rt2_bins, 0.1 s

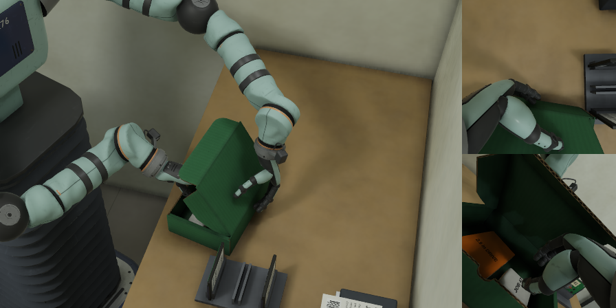R 473 120 75, 35 12 -93, 92 14 37, 33, tips 13 16 105, 17 62 106, 4 62 106. L 571 164 83, -29 -77 -57, -37 -47 80, 70, tips 12 2 105, 18 -81 105, 3 -81 105. Base. Camera 1003 -580 1211, -36 56 -75, 84 54 0

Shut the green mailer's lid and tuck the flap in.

0 117 128 132 128 123 130 174 128 130 128 128 125 128 128 126 128 128 128 128 128 128 128 32 128 128 128 128 128 128 128 128 128 128 128 128
